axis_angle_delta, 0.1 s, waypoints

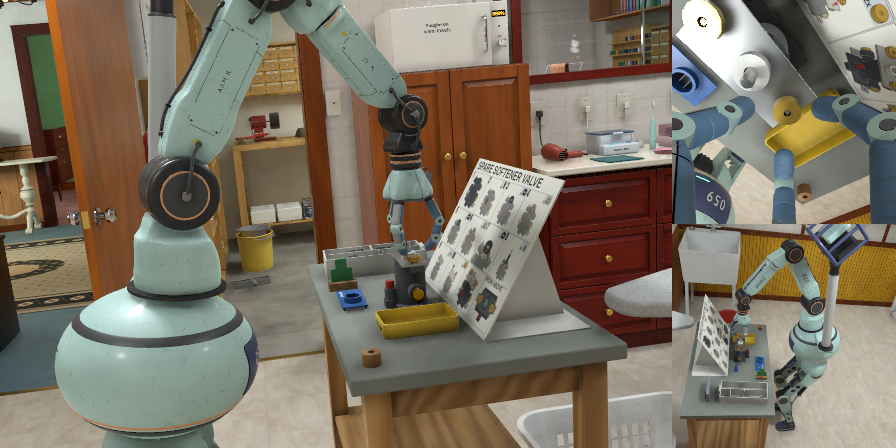R 392 118 137, 0 0 -100, 36 -93 0, 51, tips 0 -34 147, 29 16 147, -28 17 146. Base. Camera 100 -1171 449, 11 97 -19, 99 -13 -9

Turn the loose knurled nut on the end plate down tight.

position: -1.4 0.0 4.9; rotation: -0.04 0.05 1.00 0.7; gripper: 5.1; thumb: 0.0 0.1 -0.1; index: 0.0 0.0 0.0; middle: 0.0 0.0 0.0
base: 0.0 0.0 0.0
